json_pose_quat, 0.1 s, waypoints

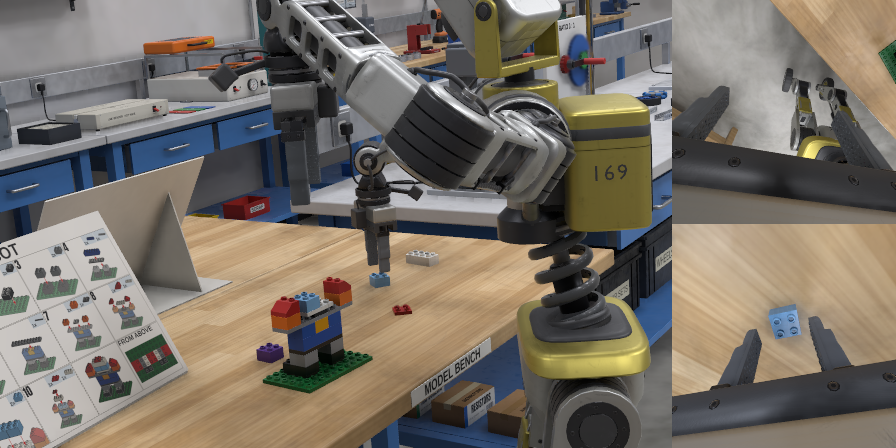R 294 -561 46, 0 0 -100, -42 91 0, 52. L 311 290 380, 0 0 -100, 0 -100 0, 110. Base. Camera 144 1558 628, 10 -97 -23, -99 -9 -8
{"right": {"position": [0.294, -0.561, 0.046], "rotation": [0.002, -0.212, 0.977, 0.001], "gripper": 0.052}, "left": {"position": [0.311, 0.290, 0.380], "rotation": [0.000, 1.000, 0.001, 0.000], "gripper": 0.110}, "base": [0.000, 0.000, 0.000]}

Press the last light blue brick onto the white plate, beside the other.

{"right": {"position": [0.294, -0.559, 0.019], "rotation": [0.001, -0.213, 0.977, 0.001], "gripper": 0.046}}
